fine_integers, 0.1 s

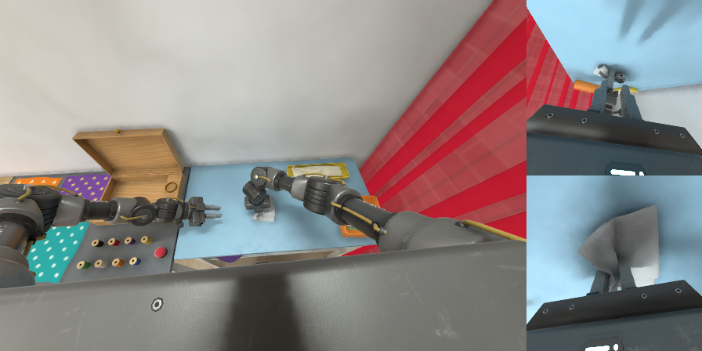R 454 -17 14, 4 -9 -100, -1 -100 9, 17. L 420 167 105, 15 -76 -63, 98 19 0, 24. Base. Head -5 57. Camera 119 -6 838, 54 -5 -84, -9 -100 0
45403,-1707,1410,30555,-126,663,1737,41977,16735,10489,14998,18168,-7165,2382,0,0,0,-855,9953

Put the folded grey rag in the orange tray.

45383,-1995,1107,30387,-124,625,1541,42032,16721,10461,14999,18175,-7169,2382,4,-1,-2,-830,9956
